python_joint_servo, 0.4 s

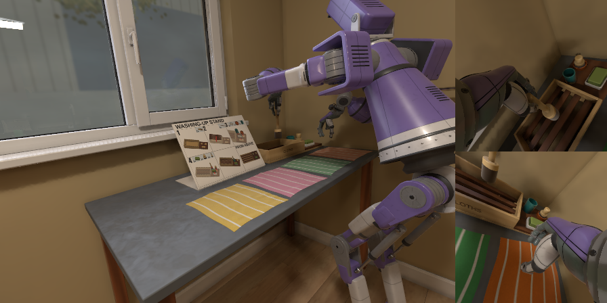R joints 44 27 -33 134 10 -102 43, 430 -114 113, 0 0 -100, 100 0 0, 52, tips 15 14 124, 24 80 125, 6 80 125, -10 40 66. L joints 107 39 -72 102 56 -80 53, 586 105 254, -1 0 -100, -99 13 1, 11, tips 16 -31 124, 24 -57 125, 6 -56 125, -10 -43 56. Torso joints 419. Base. Camera -552 812 329, 93 -31 -21, -34 -94 -8
right.servo_j([0.764, 0.476, -0.581, 2.335, 0.172, -1.776, 0.754])
right.gripper.move(0.052)
right.move_thumb(0.015, 0.014, 0.124)
right.move_index(0.024, 0.080, 0.125)
right.move_middle(0.006, 0.080, 0.125)
right.move_ring(-0.010, 0.040, 0.066)
left.servo_j([1.873, 0.677, -1.259, 1.778, 0.974, -1.404, 0.922])
left.gripper.move(0.011)
left.move_thumb(0.016, -0.031, 0.124)
left.move_index(0.024, -0.057, 0.125)
left.move_middle(0.006, -0.056, 0.125)
left.move_ring(-0.010, -0.043, 0.056)
torso.move(0.419)
base.move(0.000, 0.000, 0.000)

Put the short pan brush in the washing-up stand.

right.servo_j([0.763, 0.476, -0.580, 2.335, 0.174, -1.775, 0.754])
right.move_ring(-0.010, 0.041, 0.065)
left.servo_j([1.895, 0.490, -1.268, 1.541, 0.953, -1.355, 0.840])
left.gripper.move(0.000)
left.move_thumb(0.018, -0.043, 0.120)
left.move_index(0.022, -0.047, 0.121)
left.move_middle(0.006, -0.053, 0.124)
left.move_ring(-0.011, -0.043, 0.056)
